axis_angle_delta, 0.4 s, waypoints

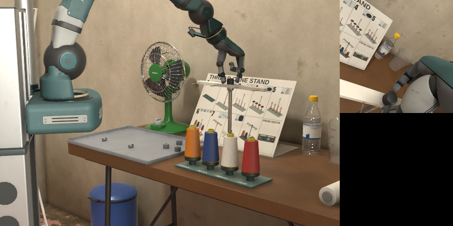R 567 119 1046, 0 0 -100, 98 20 0, 20, tips 16 23 124, 16 70 125, 6 44 71. Base. Camera 113 -1384 1233, 17 97 -19, 99 -17 0

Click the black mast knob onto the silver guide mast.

position: -4.2 -3.6 3.9; rotation: 0.03 -0.04 -1.00 3.3; gripper: 1.9; thumb: 0.0 0.0 0.0; index: 0.0 0.0 0.0; middle: 0.0 0.0 0.2
base: 0.0 0.0 0.0
